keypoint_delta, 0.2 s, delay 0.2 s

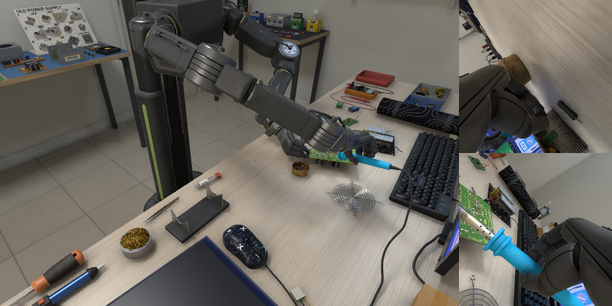R 354 444 616, 47 88 3, 69 -39 62, 16, tips 13 23 104, 18 51 105, 3 51 105, -11 50 103, -23 47 92. L 256 529 755, 92 35 -18, 27 -21 94, 1, tips 12 -29 105, 13 -47 106, 6 -37 56, -9 -35 50, -18 -34 46. Base. Camera 553, 0 57 82, 100 1 0

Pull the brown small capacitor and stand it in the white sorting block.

R506492514511493509490505491t499514496i499492497m500496498r500498499l500500500 L484464506497510498499508507t501493498i501507498m500500501r500500500l500500500
